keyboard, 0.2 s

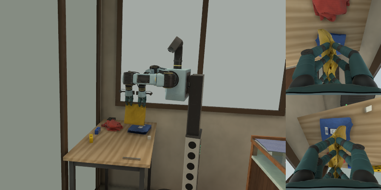R 11 393 1887, 5 97 25, -25 25 -93, 0, tips 18 -3 131, 19 13 132, -19 21 130, -19 2 129. L -103 392 1916, 5 97 24, 18 -25 95, 2, tips 19 4 130, 19 -14 131, -19 -17 130, -19 2 131. Base. Camera 1450, 1 16 99, 100 -4 0

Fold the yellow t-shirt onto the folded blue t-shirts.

R> d12 f2 w17 i3 l1 x1 L> d11 f2 w17 i3 e1 l1 x2
